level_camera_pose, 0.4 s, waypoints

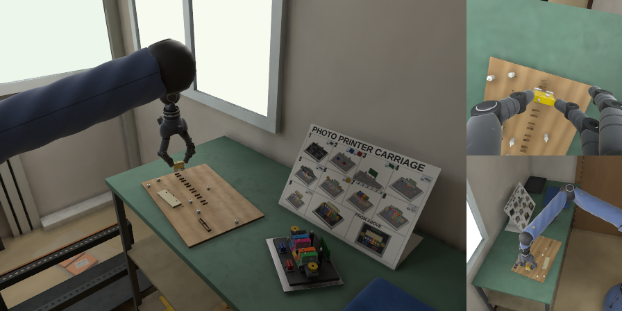R -222 651 1193, 2 100 1, 70 -2 71, 67, tips 0 -29 176, 15 90 178, -15 30 181. Base. Camera 736, 0 47 88, 100 1 0
R445663548502600501570498571067t500500500i500500500m500500500 B500500500

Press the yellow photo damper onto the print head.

R469651521502600502577498564052t500512496m500482495
